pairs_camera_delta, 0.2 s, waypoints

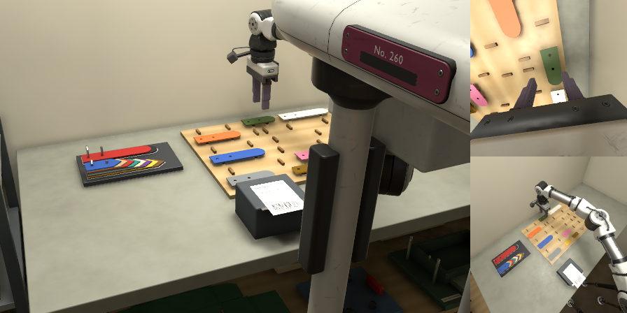R 74 -158 1489, -1 89 45, -38 -42 83, 50. Base. Camera 620, 1 -89 -45

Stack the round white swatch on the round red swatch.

position x=+41 y=-10 z=+20 rotation rx=+0.3 ry=+0.0 rz=-0.1 | base forward=+0 left=+0 turn_left=+0.0
